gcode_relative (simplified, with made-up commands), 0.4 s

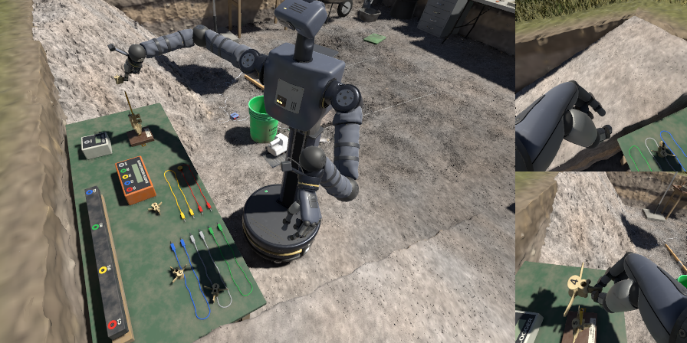R 362 -807 1107, 34 -29 -89, -64 -77 1, 0, tips 17 40 124, 18 54 126, 6 45 63, -11 43 56, -22 42 51. L 607 330 1128, 44 -26 -86, -46 -89 3, 8, tips 15 -30 124, 16 -63 125, 6 -44 74, -10 -40 66, -21 -39 60. Base. Camera 1019 503 1831, -56 -40 -72, -61 79 4

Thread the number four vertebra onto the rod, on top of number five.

T1 G91 G1 X5.6 Y16.2 Z-17.0 A-0.3 B1.0 C5.6 S0.0
T2 G91 G1 X0.0 Y0.0 Z0.0 A0.0 B0.0 C0.0 S8.1
